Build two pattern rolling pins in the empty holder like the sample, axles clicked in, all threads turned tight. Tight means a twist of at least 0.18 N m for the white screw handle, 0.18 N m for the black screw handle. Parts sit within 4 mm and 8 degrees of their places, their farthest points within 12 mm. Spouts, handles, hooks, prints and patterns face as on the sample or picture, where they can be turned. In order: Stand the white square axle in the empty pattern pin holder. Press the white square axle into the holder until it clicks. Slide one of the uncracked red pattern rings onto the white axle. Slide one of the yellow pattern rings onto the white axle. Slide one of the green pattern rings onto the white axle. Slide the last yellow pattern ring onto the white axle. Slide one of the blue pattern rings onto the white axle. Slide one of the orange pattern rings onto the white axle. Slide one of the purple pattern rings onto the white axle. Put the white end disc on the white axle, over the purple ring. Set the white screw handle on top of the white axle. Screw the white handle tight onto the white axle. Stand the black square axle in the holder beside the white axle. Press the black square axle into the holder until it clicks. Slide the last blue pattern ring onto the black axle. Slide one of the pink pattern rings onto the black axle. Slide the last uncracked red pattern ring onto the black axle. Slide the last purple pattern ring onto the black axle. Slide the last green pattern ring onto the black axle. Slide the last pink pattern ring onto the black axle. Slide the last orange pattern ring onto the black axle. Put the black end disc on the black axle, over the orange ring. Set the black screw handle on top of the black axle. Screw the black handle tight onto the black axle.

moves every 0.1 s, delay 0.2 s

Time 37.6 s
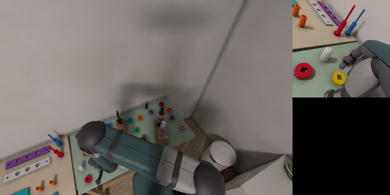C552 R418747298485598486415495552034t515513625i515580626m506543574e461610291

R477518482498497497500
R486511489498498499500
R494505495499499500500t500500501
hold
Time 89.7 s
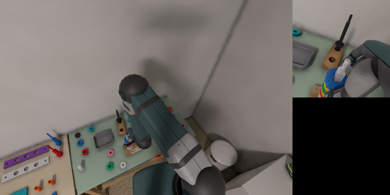C552 R471725341465593492478501598035t515512625i515581625m507544572e491590328

hold
R500499500
R501493500
R502485502
R506475508500503501500
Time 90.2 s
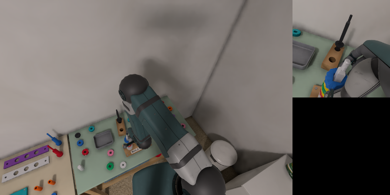C552 R472724341465593492478501598035t515512625i515581625m507544574e492588328

R513470517500507502500
R522476530500512502500
R530484540500515503500
R534488545501516503500
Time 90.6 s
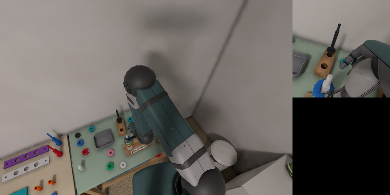C552 R477713349462593496489500599035t515512625i515581625m507544574e500577328

R535489547501516503500
R536489547501516503500
R536489547501515503500
R536490547501515503500
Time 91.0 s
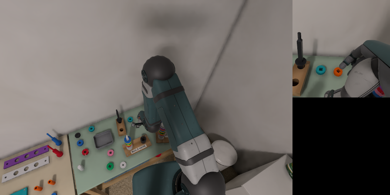C552 R491708369458590506513499599035t515512625i515581625m507544574e514574333

R536490547501514503500
R536489546501513503500
R536489546502512503500
R536489546502511503500
